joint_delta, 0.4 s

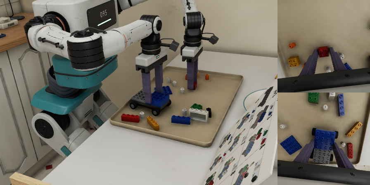R joints 93 32 -92 116 -88 88 95, 375 -92 808, 0 0 -100, -20 -98 0, 62. L joints 107 25 -117 97 103 -69 64, 465 109 775, 0 0 -100, -2 -100 0, 40. Torso joints 236. Base. Camera 744 -976 1310, -39 80 -45, 91 40 -7

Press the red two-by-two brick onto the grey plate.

R500500500500501500499515 L500500500500500500500478 B500500500
